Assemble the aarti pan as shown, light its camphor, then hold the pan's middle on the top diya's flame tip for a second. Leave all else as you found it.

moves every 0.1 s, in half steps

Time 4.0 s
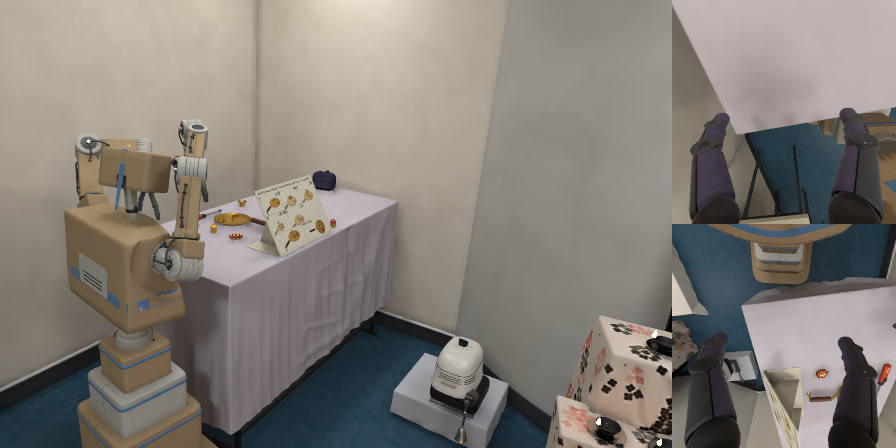C520 R377639690500600500425500566126t500426646i500574647e393603628 L308686764500600500575500434126t500575646i500426647e268611726

R500498494 L500496497
R499494496 L500494497
R499486496e493490501 L499486496e506482495
R499474496e492474499 L499472496e506464489
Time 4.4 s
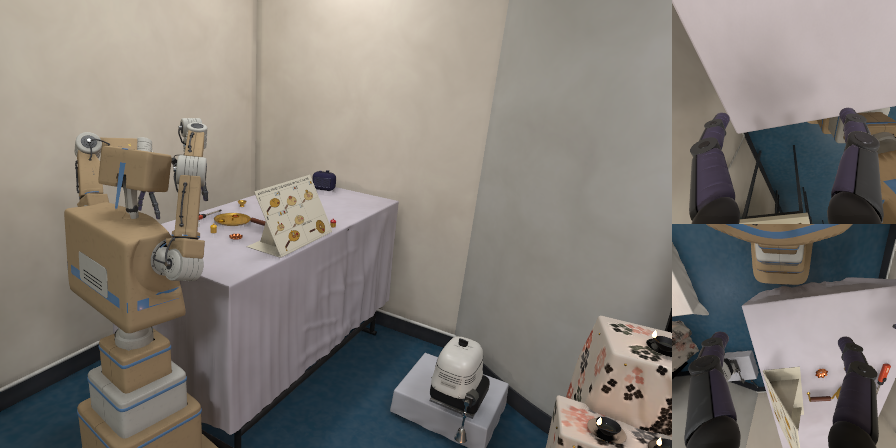C520 R377637690500600500425500566126t500426646i500574647e393603628 L308684764500600500575500434126t500575646i500426647e268610726

R500462494e494462500 L500460494e506452489
R502454496e497460505 L502450496e509446489
R502444496e498462510 L500442497e512442487
R500444497e498464510 L500444497e512444487
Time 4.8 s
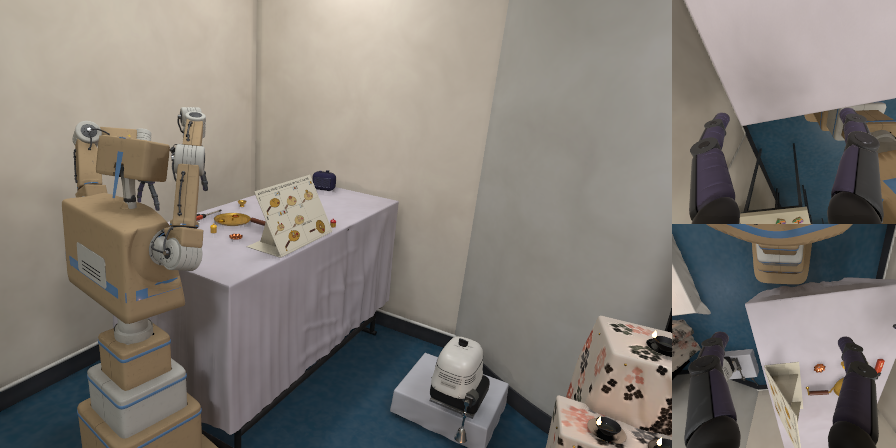C520 R377627689500600500425500566126t500426646i500574647e392594628 L308674764500600500575500434126t500575646i500426647e270598723

R500448497e498462507 L500448497e508448491
R499454496e498460504 L500452497e506452495
R500456494e498460504 L500454497e505454496
R502456496e500462506 L500454497e506454495
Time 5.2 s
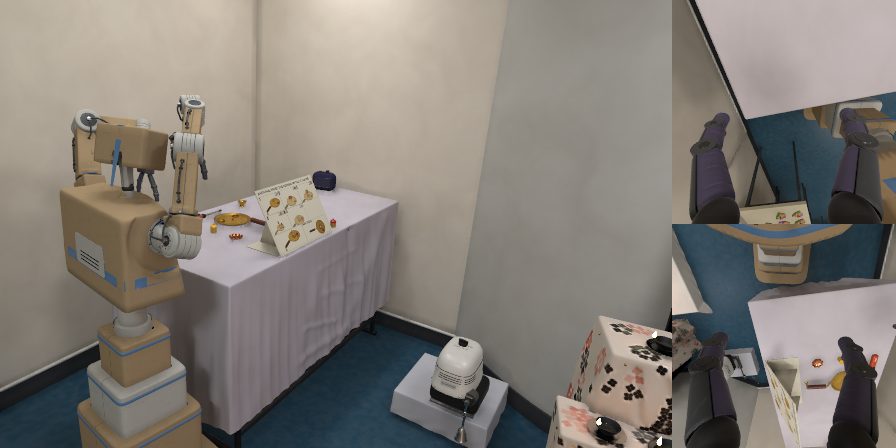C520 R377617689500600500425500566126t500426646i500574647e391585628 L308664764500600500575500434126t500575646i500426647e271587721

R502456496e500462506 L500454497e506454498
R500454497e500460506 L500452497e503456500
R499454496e498460504 L500454497e501456502
R499456496e498460504 L500456497e503458503
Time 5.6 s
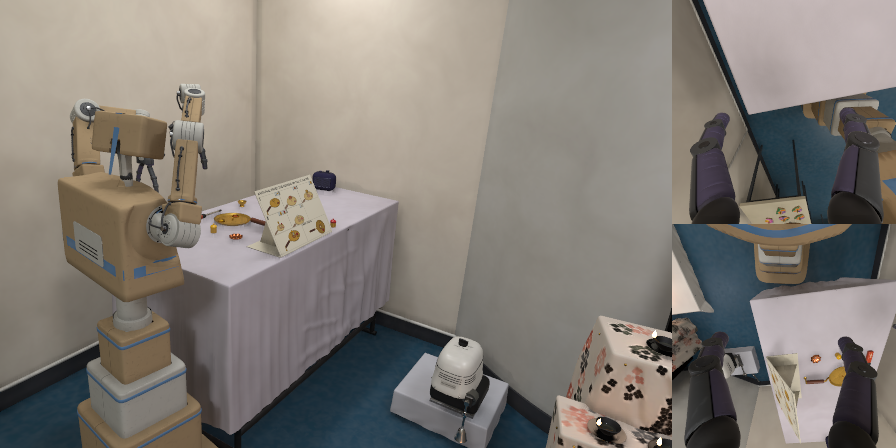C520 R377608689500600500425500566126t500426646i500574647e391576628 L308655764500600500575500434126t500575646i500426647e271578720

R502456496e500460506 L500454494e503458503
R502456496e500462506 L502454496e501460504
R502456496e501460504 L500454497e501460504
R500456494e500460506 L500454497e503458503
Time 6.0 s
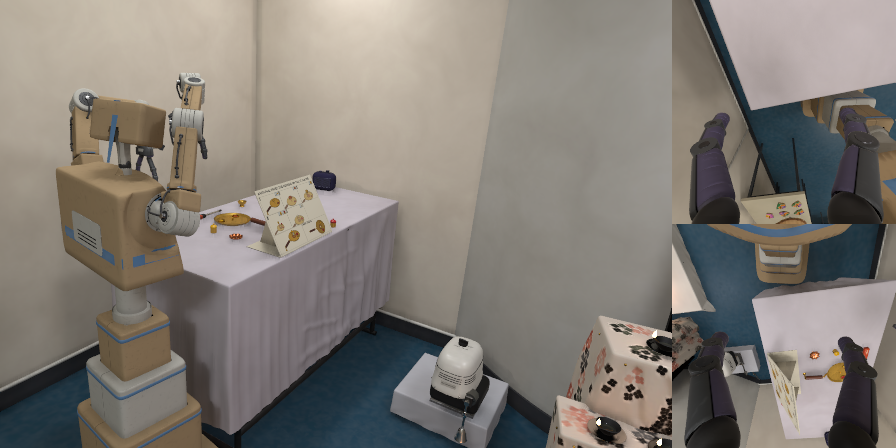C520 R378599690500600500425500566126t500426646i500574647e391567628 L308646764500600500575500434126t500575646i500426647e271569720

R499458496e500460503 L499456496e503458503
R499464496e500458500 L500462494e500460506
R500476494e500466500 L502476496e499472508
R502488496e501484502 L500488497e501488507
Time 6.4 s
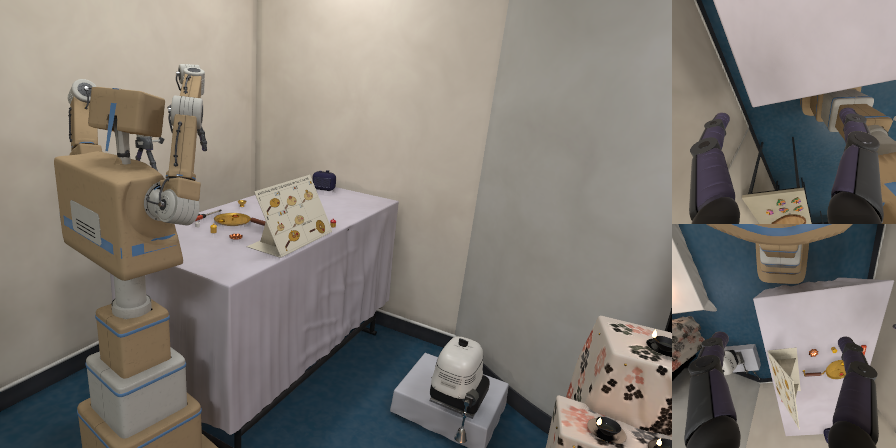C520 R377593689500600500425500566126t500426646i500574647e391558627 L309640764500600500575500434126t500575646i500426647e271561721

hold
hold
R500496494
hold
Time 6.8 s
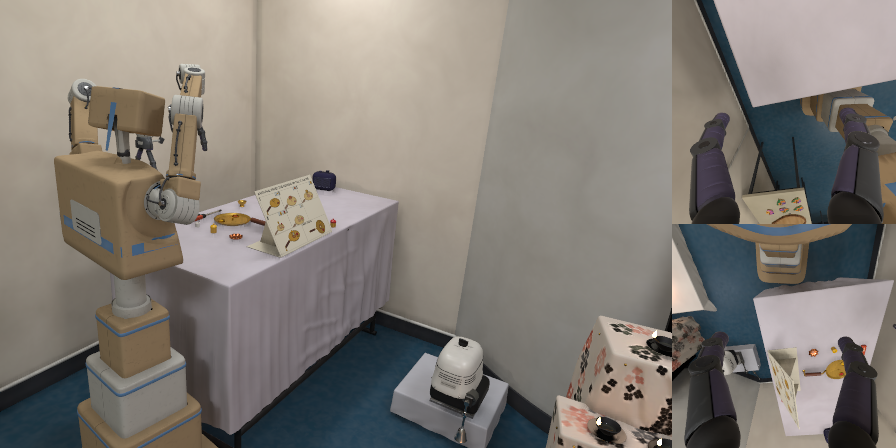C520 R377593690500600500425500566126t500426646i500574647e391557627 L308640764500600500575500434126t500575646i500426647e271560721

L500496497t500496500i500505500
L492496507501494492500t500488500i500512500
L480498517500488482500t500488500i500512500e449532518
L462502536501478467500t500490500i500511500e412554521
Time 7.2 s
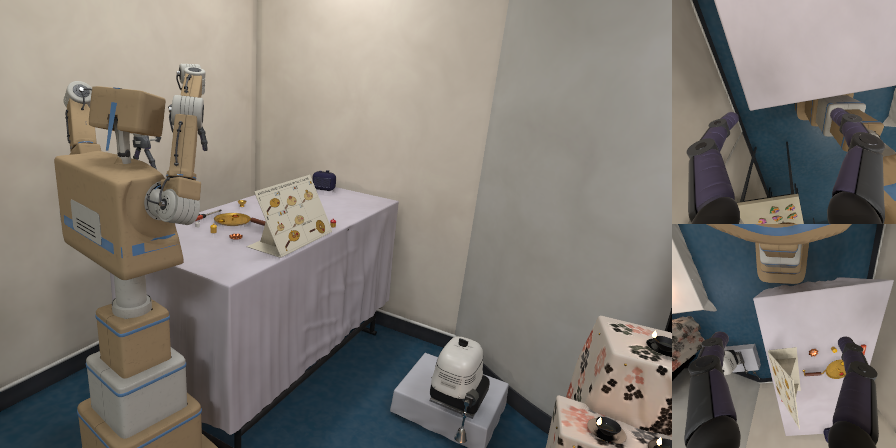C520 R378593690500600500425500566126t500426646i500574647e391557627 L306640767509600500578493438107t500562646i500438647e266563722

L450508552503470455500t500493500i500511500e393570511
L451522559504468449500t500495500i500511500e389586506
L459538557504468449500t500495500i500511500
L473556555501470452500t500494500i500509500
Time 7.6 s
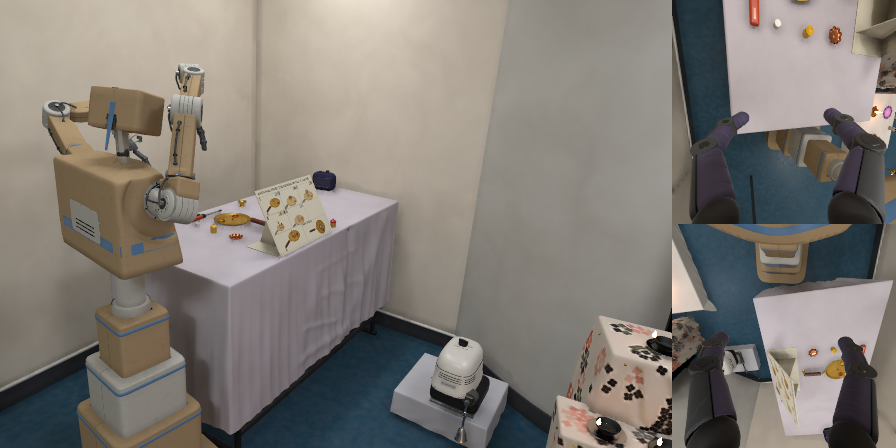C520 R377593690500600500425500566126t500426646i500574647e391557627 L298645779541591506583466455089t500556646i500450647e243581724

L489570549497472457500t500493500i500504500
L513580542494476463500t500492500i500503500
L533588535492480467500t500501500i500504500
L547588523493486474500t500493500i500519498
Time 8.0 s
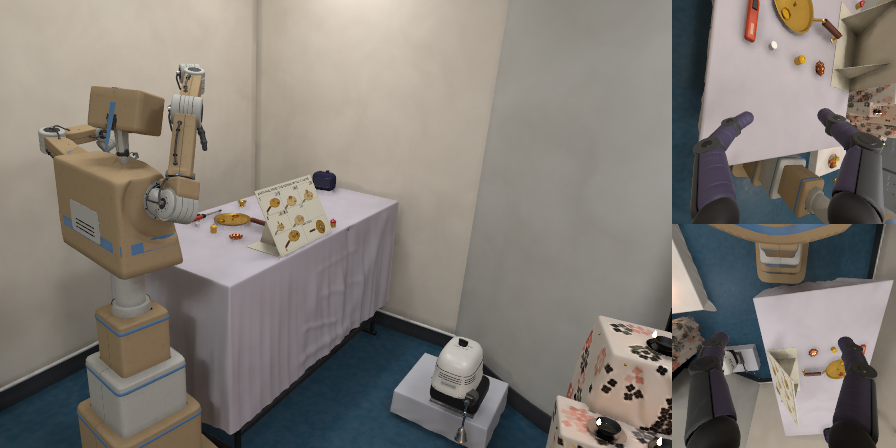C520 R377593690500600500425500566126t500426646i500574647e391557627 L301664790565575511575439473075t500549647i500457647e234606729

L554586517492488478500t500498500i500501500
L563582509491490484500t500496499
L571578502492492488500i500491500
L575572498493496492500
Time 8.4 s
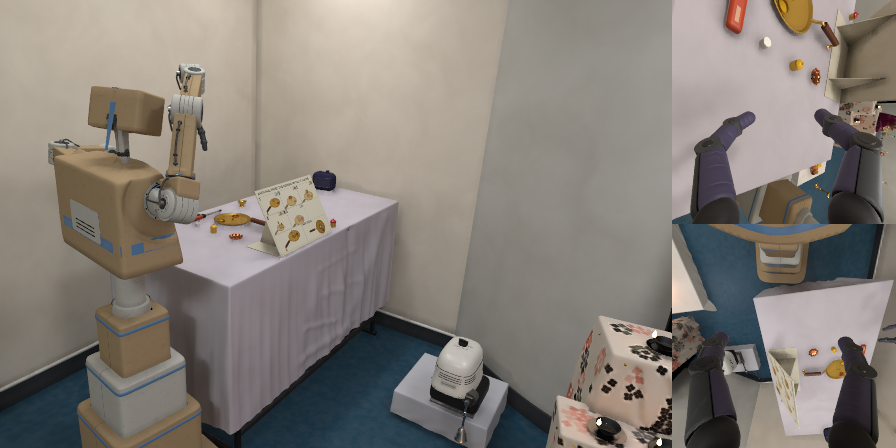C520 R378593690500600500425500566126t500426646i500574647e391557627 L316682792573568509568430481070t500544646i500457647e238619735

L580566494493498495500
L589554489494500500500
L592538484495502504500
L599520477497504508500
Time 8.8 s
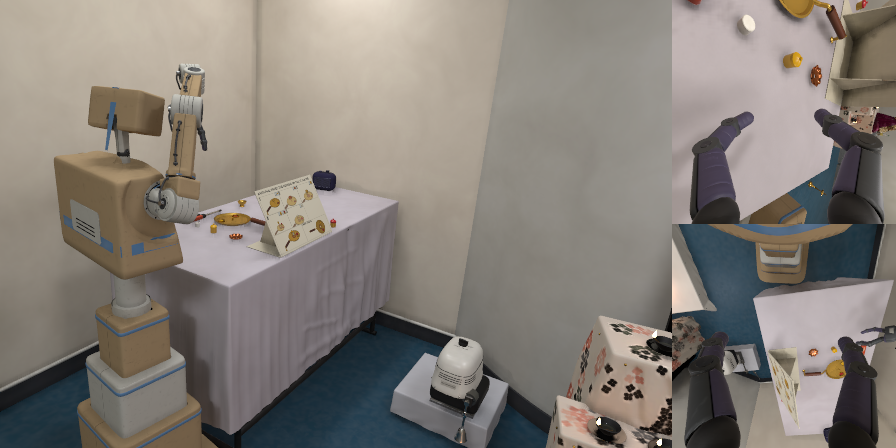C520 R377593690500600500425500566126t500426646i500574647e391557627 L335693790573569505568429484072t500544646i500456646e249634741

L604504473499506511500
L605498472503508516500
L608496472509512519500
L610496474514514522500
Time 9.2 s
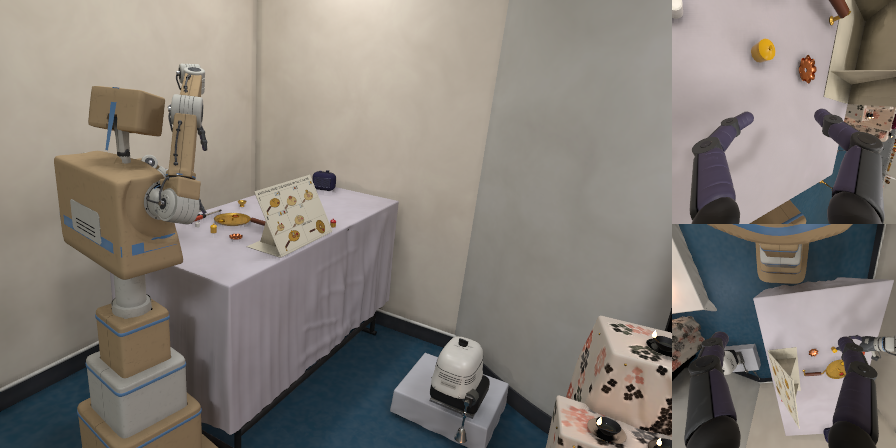C520 R377593690500600500425500566126t500426646i500574647e391557627 L358694784564576502575438476072t500544646i500456646e267640749

L611498475521514527500
L603502482529516530500
L601508489536516532500
L594516501542516530500
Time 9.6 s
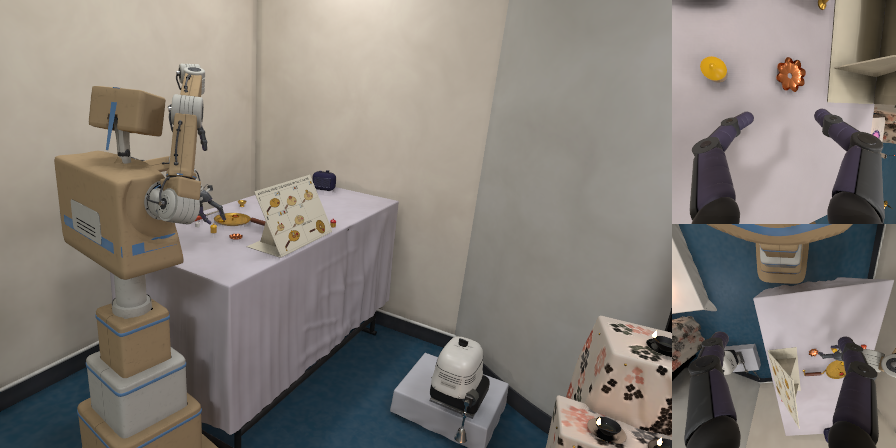C520 R378593690500600500425500566126t500426646i500574647e391557627 L379696782548587513582462456072t500544646i500456646e294637752

L581522511546514526500
L572528519551512522500
L567530522551508519500
L553524518542506511500
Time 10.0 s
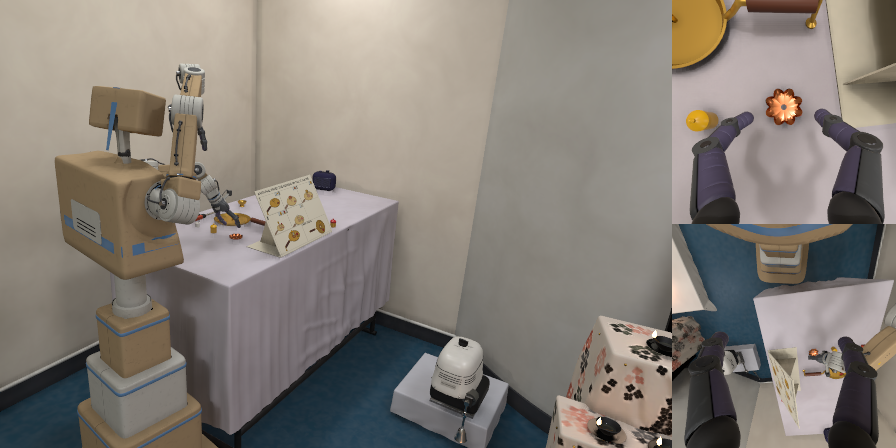C520 R377593690500600500425500566126t500426646i500574647e391557627 L395702787536585539581493441072t500544646i500456646e314636748

L533518511529504506500
L514516504515500502500
L504514499
L500510497502500499500
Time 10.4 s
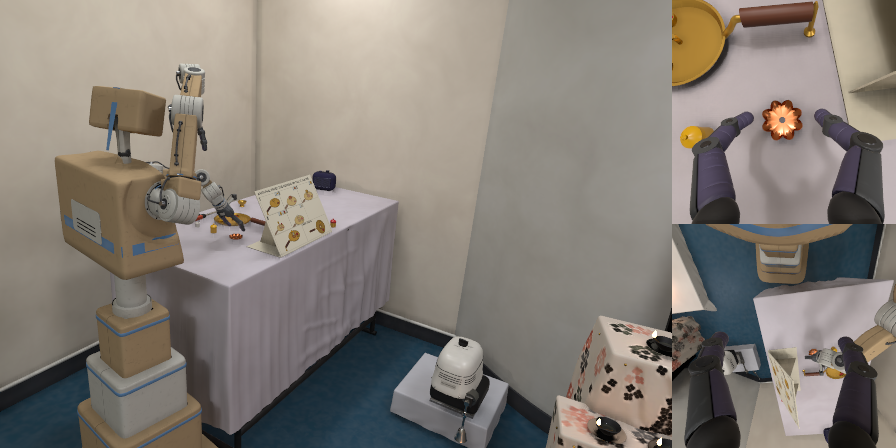C520 R377593690500600500425500566126t500426646i500574647e391557627 L398705789535581547580500440072t500544646i500456646e319638745

L499506496
hold
hold
hold
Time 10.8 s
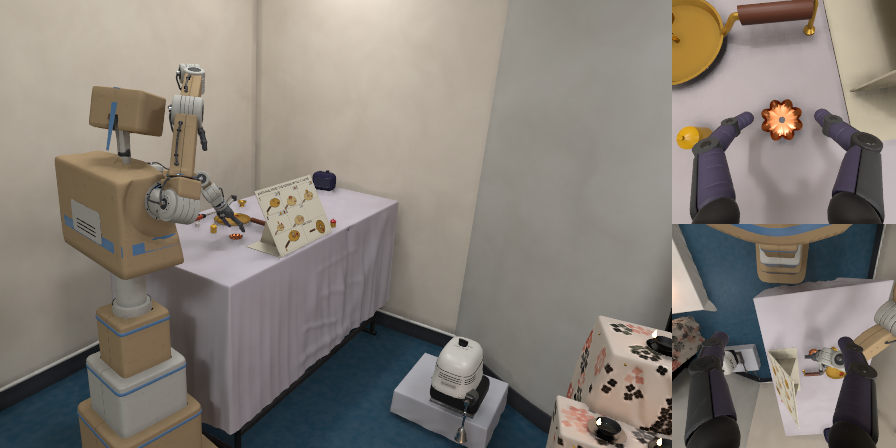C520 R377593690500600500425500566126t500426646i500574647e391557627 L398706789535581547580500440072t500544646i500456646e319639745

hold
hold
L498494494
hold
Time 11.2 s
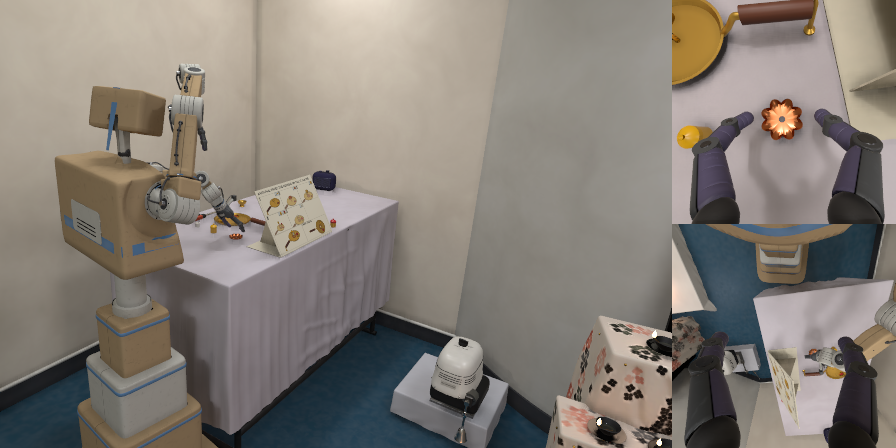C520 R378593690500600500425500566126t500426646i500574647e391557627 L398706789535581547580500440072t500544646i500456646e319639745

hold
L499498496
L497506497
L497518500
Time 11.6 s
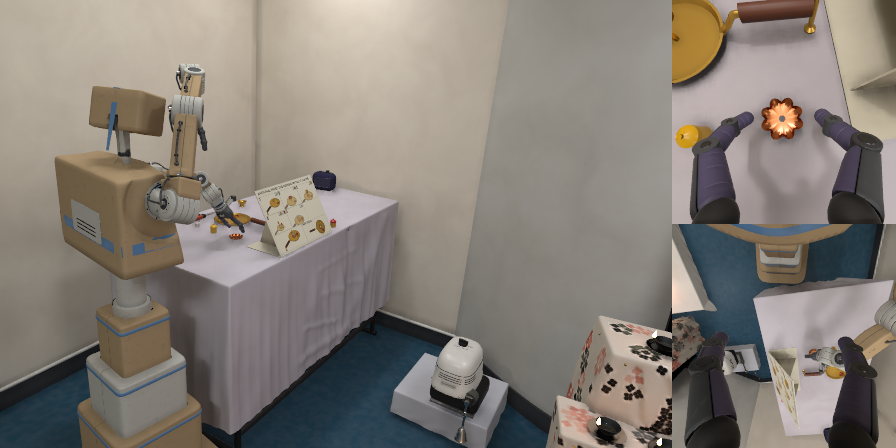C520 R378593690500600500425500566126t500426646i500574647e391557627 L397707789535581547580500440072t500544646i500456646e319639745

L496530501500498500500e510506494
L497534500e515504493
L499526498
L497518497
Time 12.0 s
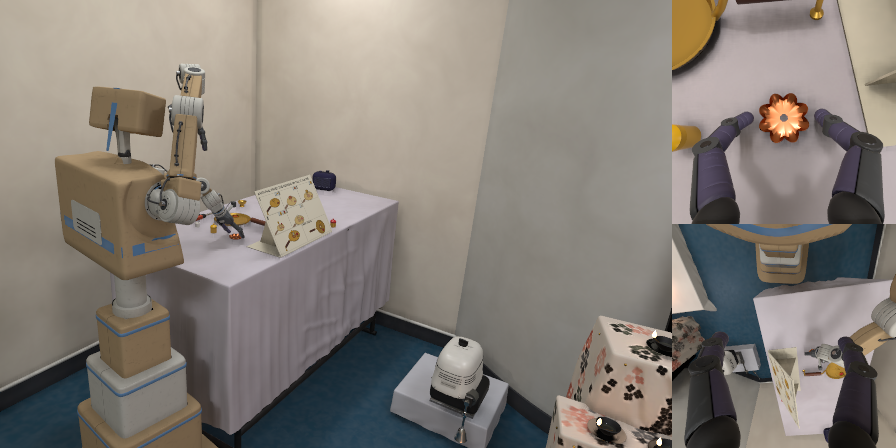C520 R378593690500600500425500566126t500426646i500574647e391558627 L397714789535581547581500441072t500544646i500456646e320641744

L497514497
L499510496
L499504496
hold
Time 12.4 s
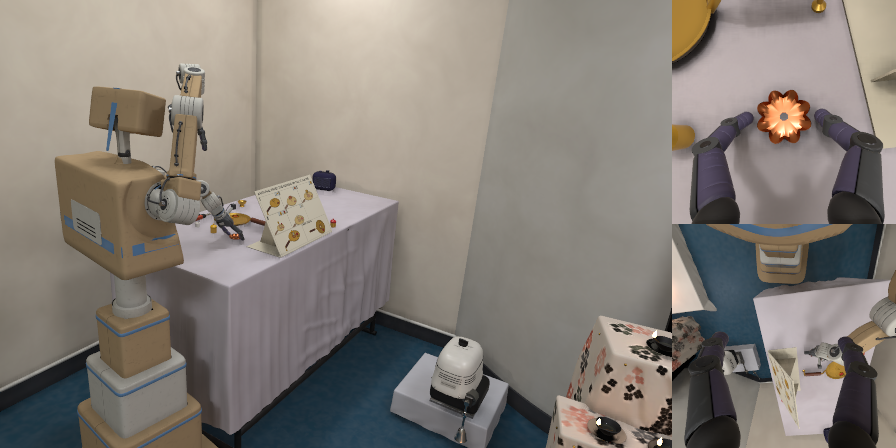C520 R377593690500600500425500566126t500426646i500574647e391558627 L397717789535581547581500441072t500544646i500456646e320642743

hold
Lt500489500i500511500
Lt500496500i500505500
L499498496500500500500t500494500i500510500
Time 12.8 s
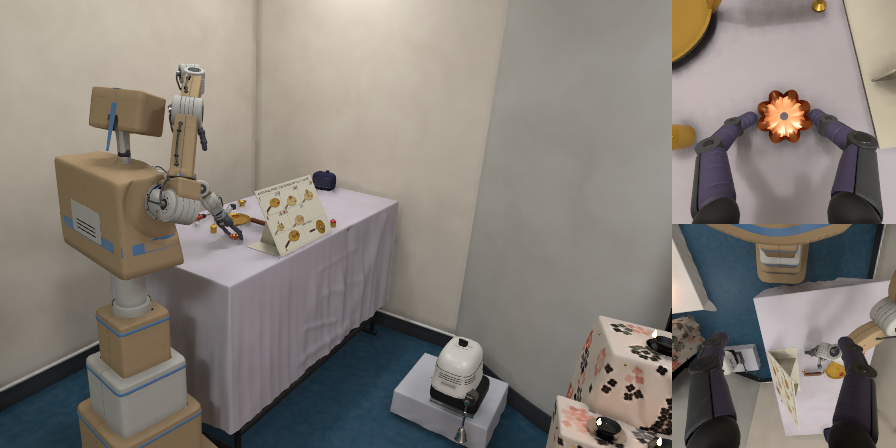C520 R377593690500600500425500566126t500426646i500574647e391558627 L397717789535581548581500441061t500538646i500460646e320642743

Lt500495499i500510499
hold
L500498497t500494499i500508499
Lt500494500
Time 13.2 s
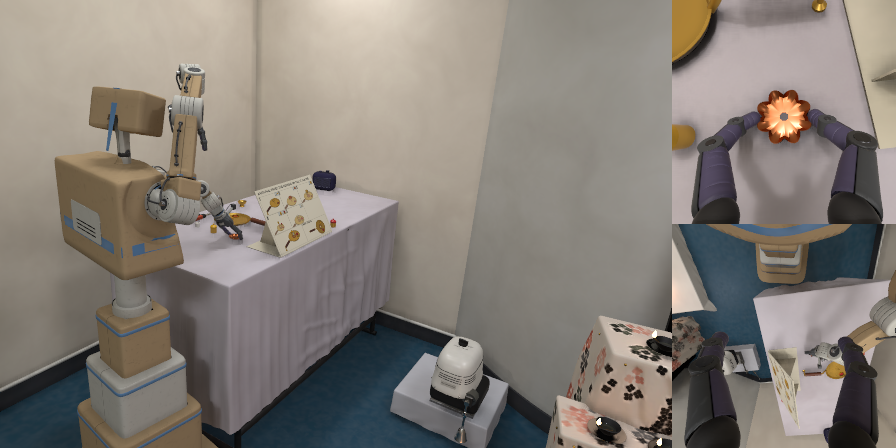C520 R377593690500600500425500566126t500426646i500574647e391558627 L397717789535581548581500441055t500536645i500464646e320642743

Li500508500
hold
L499488496
L500472497
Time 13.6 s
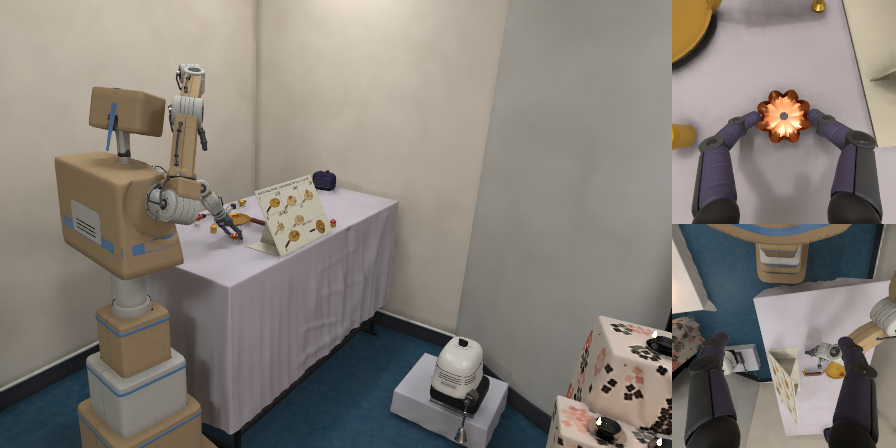C520 R378593690500600500425500566126t500426646i500574647e391558627 L397716789535581547581500441055t500536646i500464647e320642743

L500448497
L499430496
L495420497
L490422498
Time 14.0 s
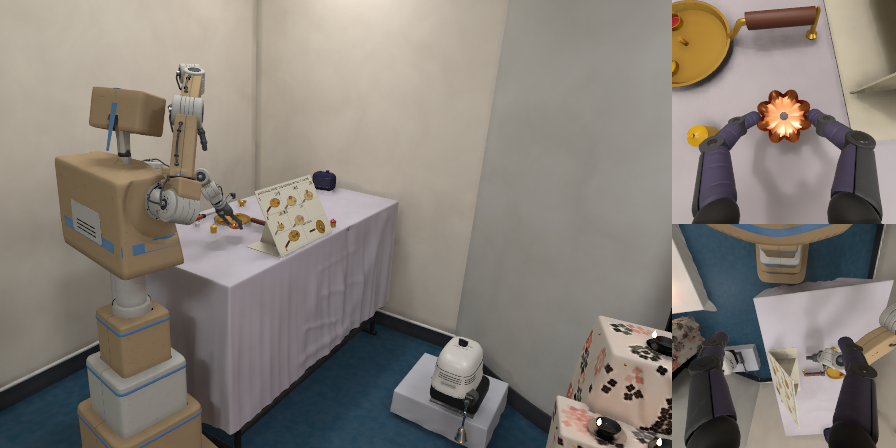C520 R377593690500600500425500566126t500426646i500574647e391558627 L396702789535581548581500441055t500536646i500464647e318636746

L464438502500498500500
L429464506500494500500
L400486510498492501500
L389496512498492501500
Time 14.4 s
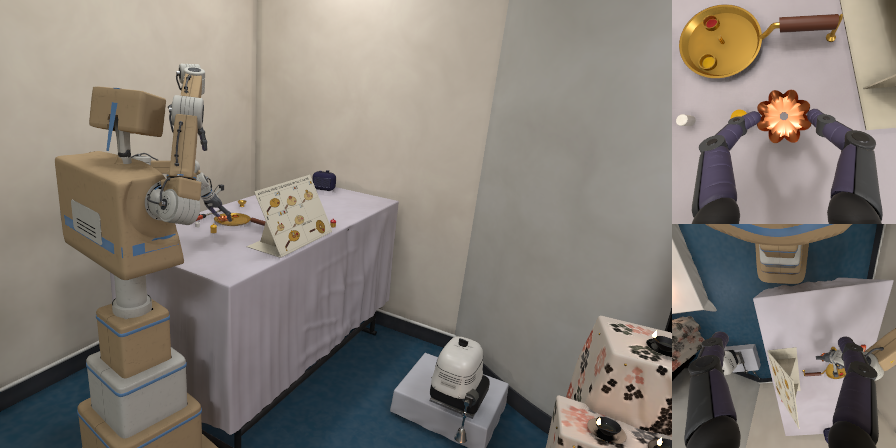C520 R377593690500600500425500566126t500426646i500574647e391558627 L384696791534581549582500443055t500536646i500464647e306632751

L386498512500492500500
L383498512500492500500
L386498512498492501500
L384500513498490501500
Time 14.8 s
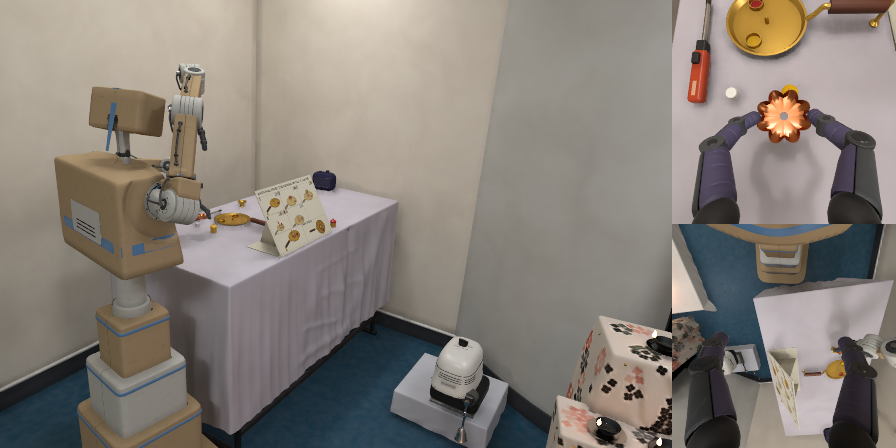C520 R377593690500600500425500566126t500426646i500574647e391557627 L356696795530581551586500449055t500536646i500464647e284632754

L387498511498490501500
L386496506498490501500
L387490501500490500500
L386484493501486502500
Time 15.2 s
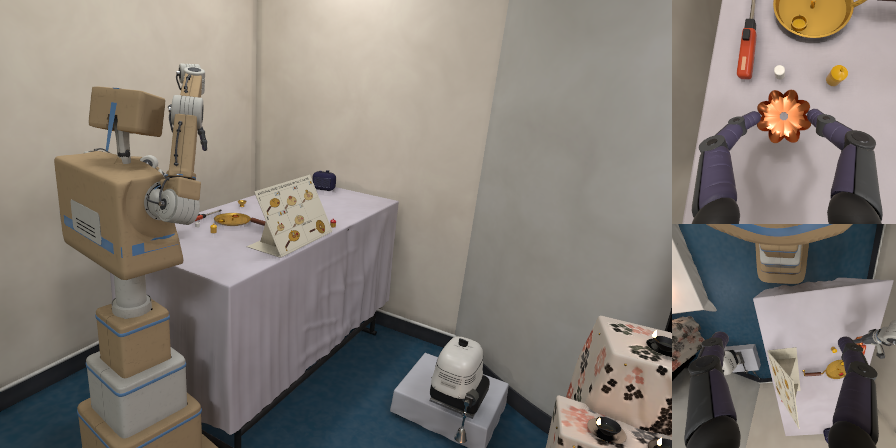C520 R377593690500600500425500566126t500426646i500574647e391557627 L335695797527581553589500455055t500536646i500464647e263630750

L389480488501484502500
L391478484498482501500
L388478481498482501500
L389476479500482500500
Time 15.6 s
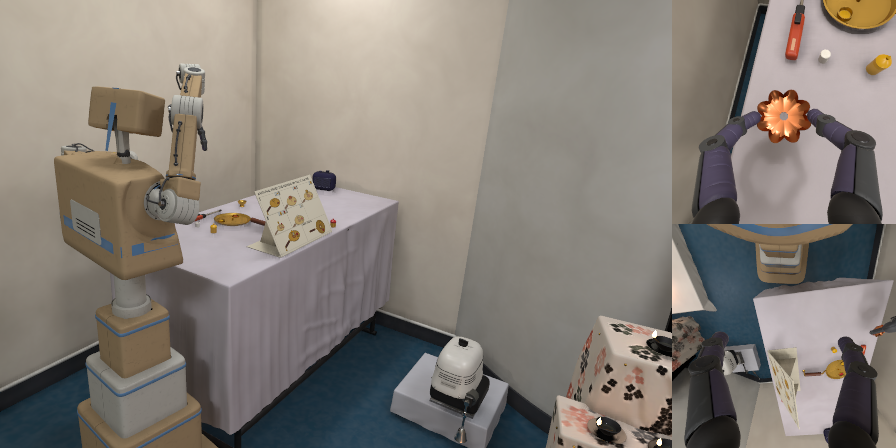C520 R377593690500600500425500566126t500426646i500574647e391557627 L308691794519581556595500468055t500536646i500464647e246624741

L389476479500482500500
L391476481498482501500
L388476481498480501500
L391476481500482500500e444474429
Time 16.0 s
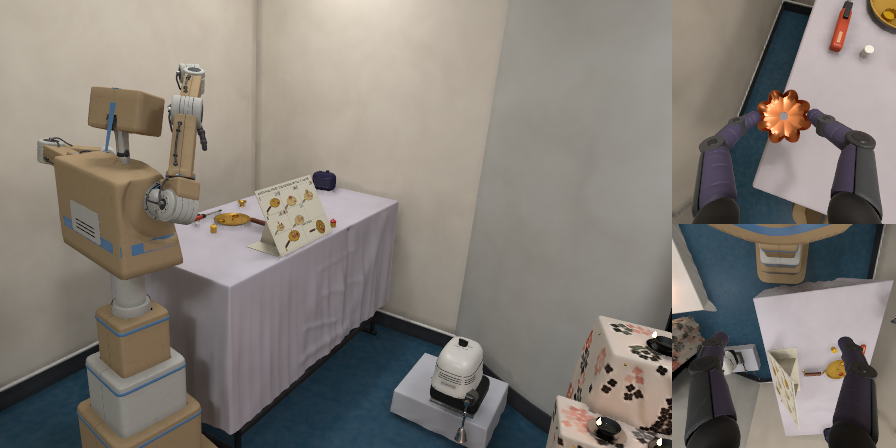C520 R377593690500600500425500566126t500426646i500574647e391558627 L284687791511581558598501481055t500536646i500464647e231616728

L387476479500482500500
L389476479500482500500
L389476479498482501500
L389476479500482500500
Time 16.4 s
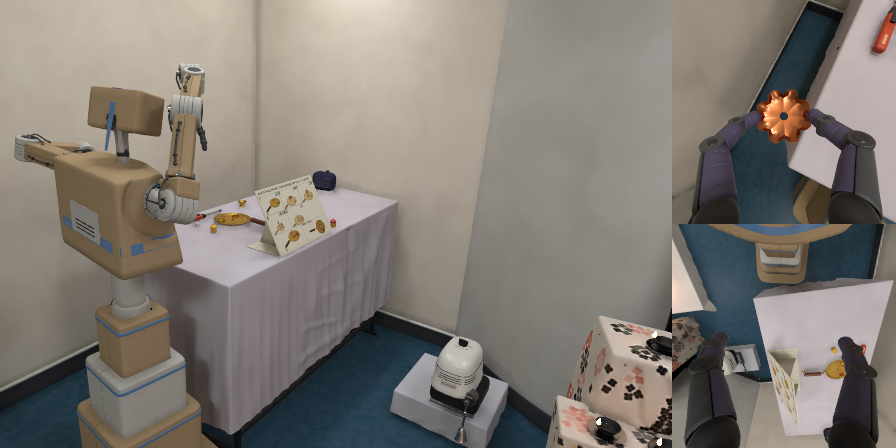C520 R377593690500600500425500566126t500426646i500574647e391557627 L260682787504581559600500494055t500536646i500464647e221611710

L391476478500478500500
L391476475500474500500e484488439
L393476471500466500500e488492447
L393478466500456500500
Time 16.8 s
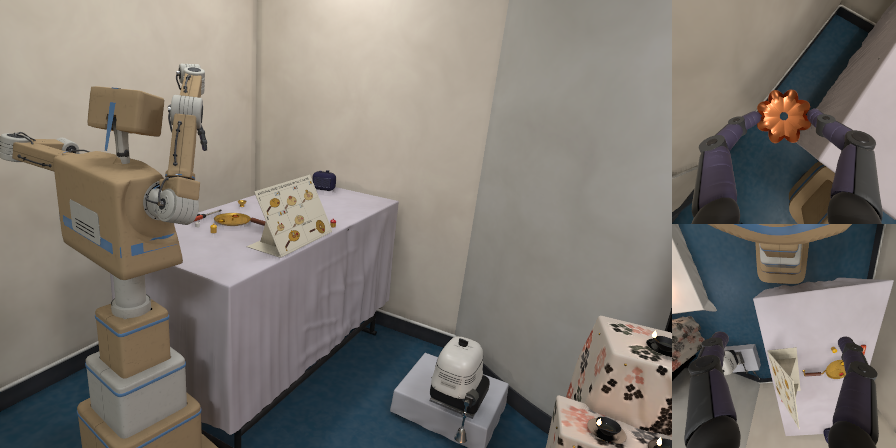C520 R377593690500600500425500566126t500426646i500574647e391558627 L237678782492581558599500515055t500536646i500464647e217608696

L396480460501448502500
L395482456500442503500
L398480456498438501500e502486493
L399480458498438501500e503488500
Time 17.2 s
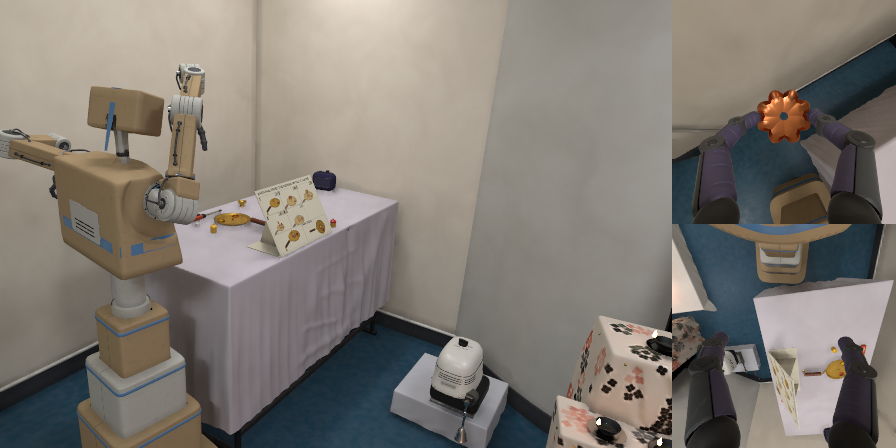C520 R378593690500600500425500566126t500426646i500574647e391557627 L214675774469581549584500554055t500536646i500464647e217604691

L413484464501448502500
L440488473501462502500
L467492484498478501500
L488494492
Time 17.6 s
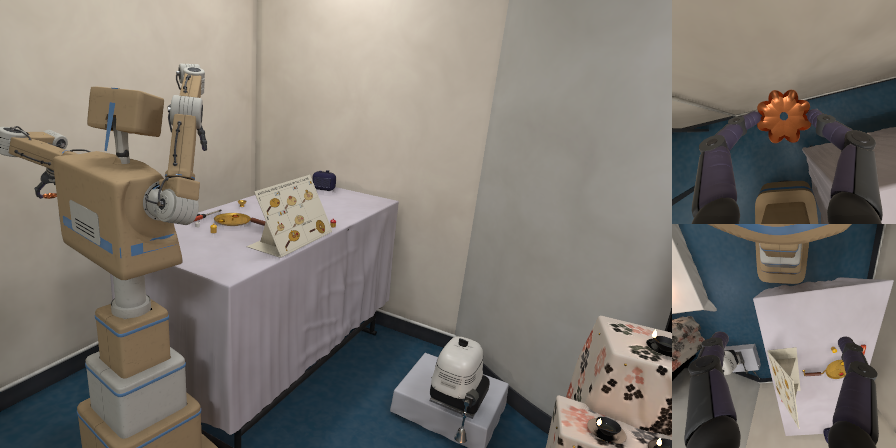C520 R377593690500600500425500566126t500426646i500574647e391558627 L202673769457581540569500572055t500536646i500464647e218601691

hold
hold
hold
hold
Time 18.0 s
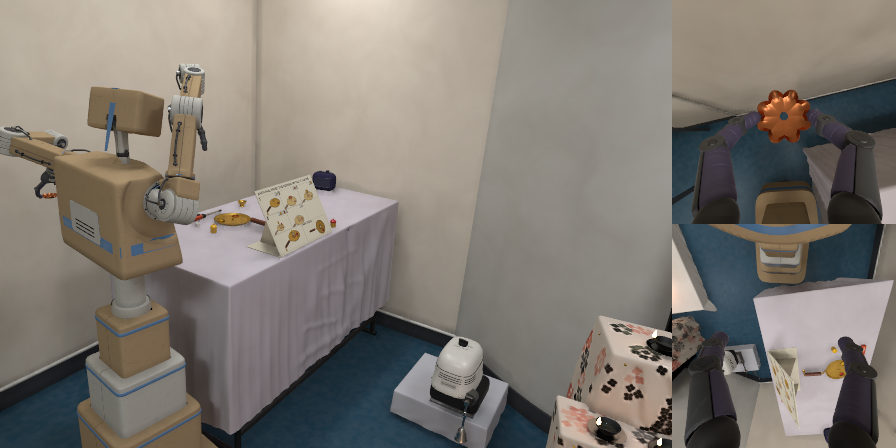C520 R377593690500600500425500566126t500426646i500574647e391558627 L202673769457581540569501572055t500536646i500464647e218601692

hold
hold
hold
B500498500
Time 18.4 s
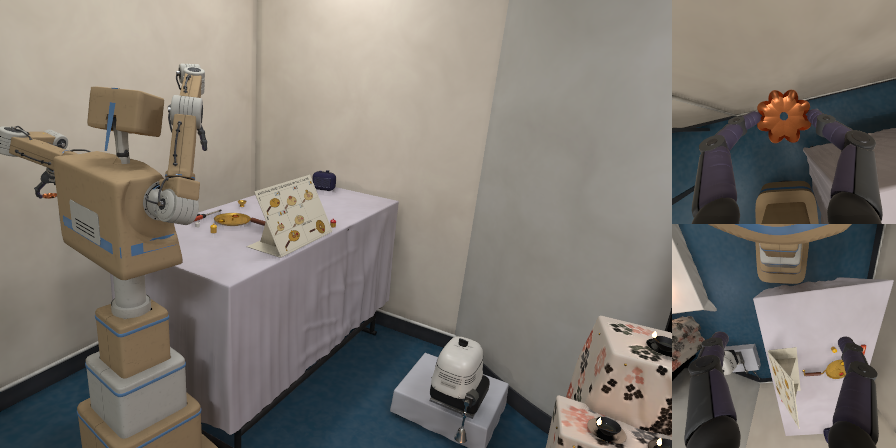C520 R377593690500600500425500566126t500426646i500574647e391558627 L203673769457581540569501572055t500536646i500464647e218601692

L502496496 B499493501
B498485503
B497476504
B496469505
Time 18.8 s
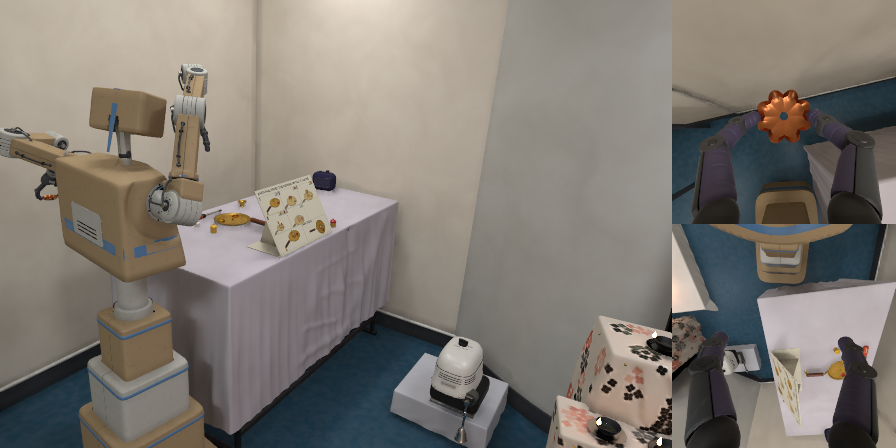C520 R382593684500600500425500566126t500426646i500574647e396557623 L206673762457581540568501573055t500536646i500464647e222601686

B496461506
B495455507
B494447508
B494443509
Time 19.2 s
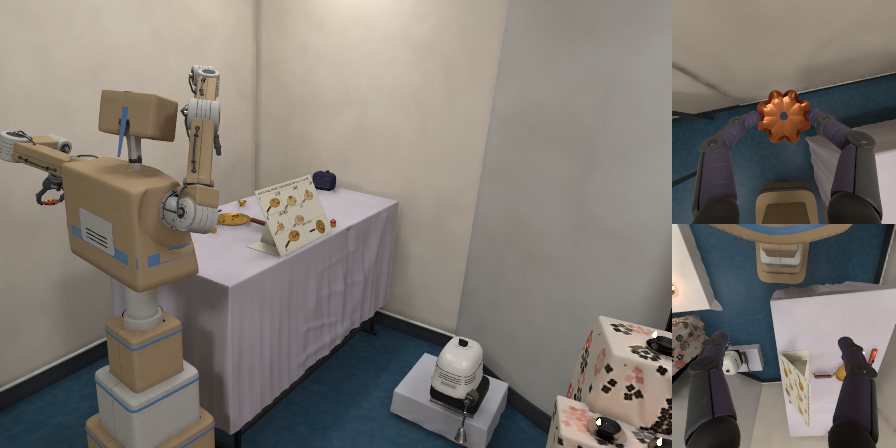C520 R394593671500600500423500564126t500426646i500574647e408557610 L217673744456581539567501574055t500536646i500464647e233601670

B493437510
B492434511
B492429512
B492427512
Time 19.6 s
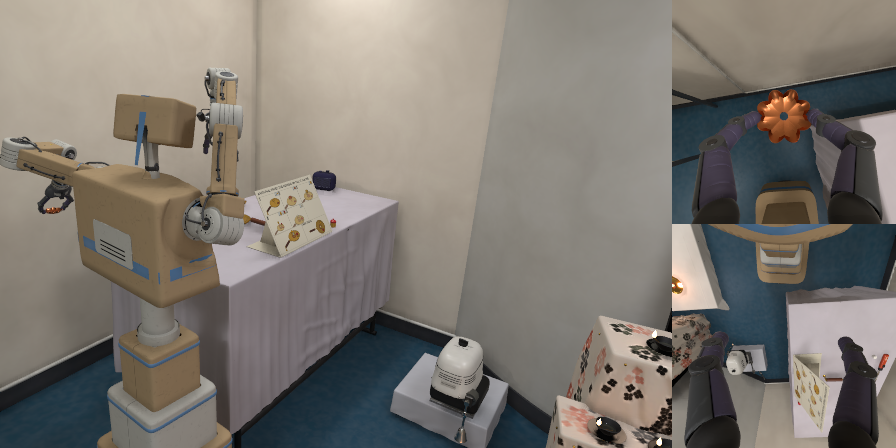C520 R412593651500600500421500561126t500426646i500574647e428558592 L233673719455581537564501577055t500536646i500464647e251601646

B492428511
B492428511
L500498500 B492429511
B492431511
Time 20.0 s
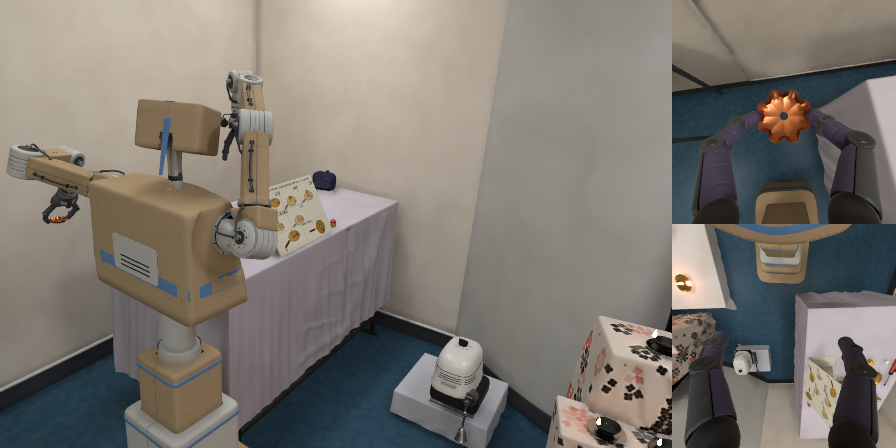C520 R433593631500600500419500559126t500426646i500574647e450558573 L251673693453581536562501579055t500536646i500464647e271601621

B493434511
B493436511
B493442509
B494447508
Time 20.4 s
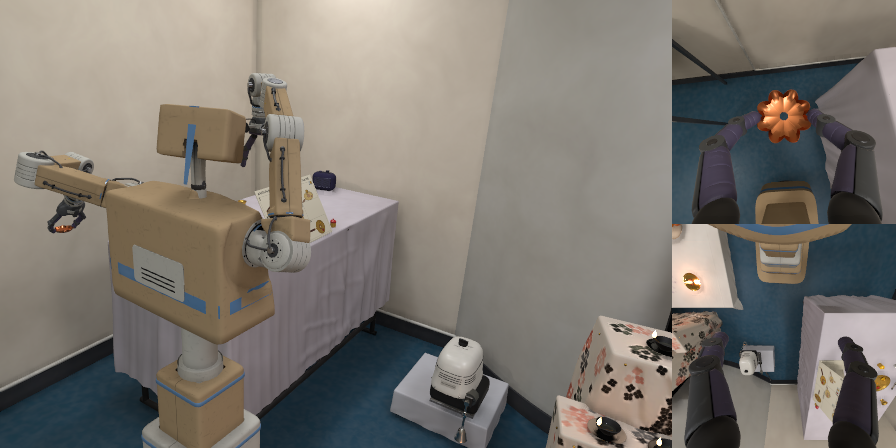C520 R450593614500600500417500556126t500426646i500574647e469558556 L267673671452581535559501580055t500536646i500464647e290601599

B495454507
B496460507
B496468505
B497476504
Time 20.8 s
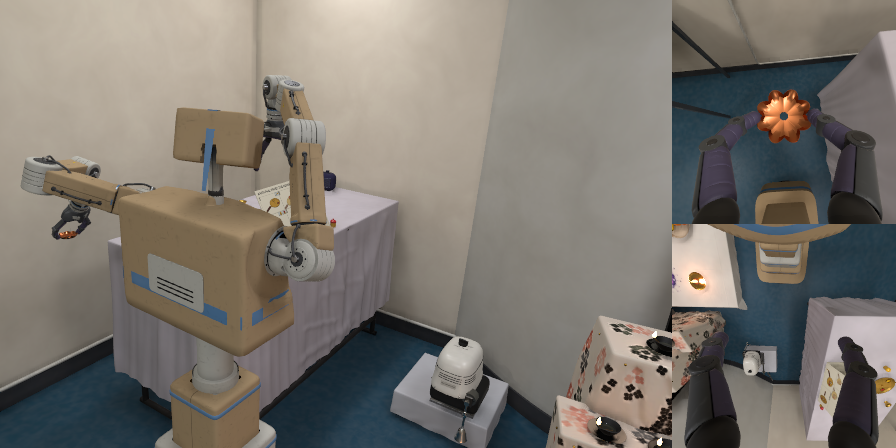C520 R461593605500600500416500555126t500426646i500574647e482558547 L277673659452581534558501581055t500536646i500464647e302601585

B498484503
B499493501
B501498500
B504500500
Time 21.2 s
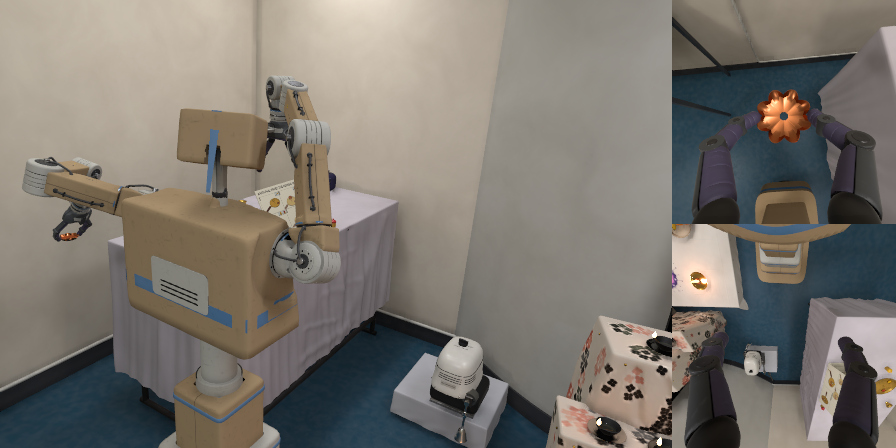C520 R463593603500600500416500555126t500426646i500574647e485558544 L278673656452581533558501582055t500536646i500464647e305601582

B508500500
B512500500
B516500500
B520499500
